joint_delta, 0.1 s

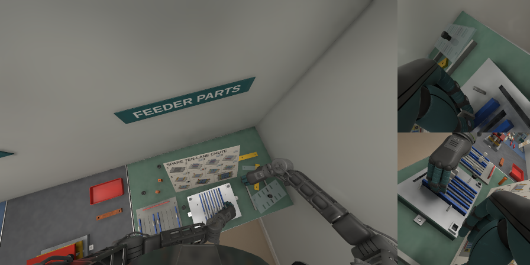R joints -12 54 -28 98 -96 66 75, 251 -297 142, 0 0 -100, -38 93 0, 42, tips 15 19 124, 21 75 125, 4 76 125, -12 76 122. L joints -8 5 -80 73 -41 -33 26, 94 -164 50, 26 3 -96, -26 97 -4, 2, tips 15 -39 124, 21 -55 125, 4 -55 125, -13 -50 122. Torso joints 734. Base. Head 0 69. Camera 216 0 992, 36 0 -93, 0 -100 0

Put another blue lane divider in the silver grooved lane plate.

Rt501500499i500500499m500500500r500500500 L507502500499522504492498t502493498i500505499m500503499r500500500 B500500500 E500499
